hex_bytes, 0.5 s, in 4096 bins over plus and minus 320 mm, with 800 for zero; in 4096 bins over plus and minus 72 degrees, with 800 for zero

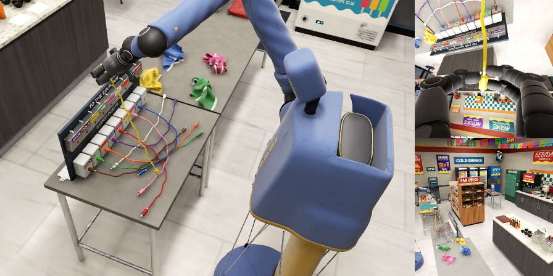R -309 880 1183, -49 75 44, -66 1 -75, 8, tips 0 -17 158, 15 12 159, -15 16 159. Base. Camera 1547, 5 71 71, 100 -8 0

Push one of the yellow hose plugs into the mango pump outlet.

83A8D07D17FD8107FDFFF800800800800800800800800800800800800
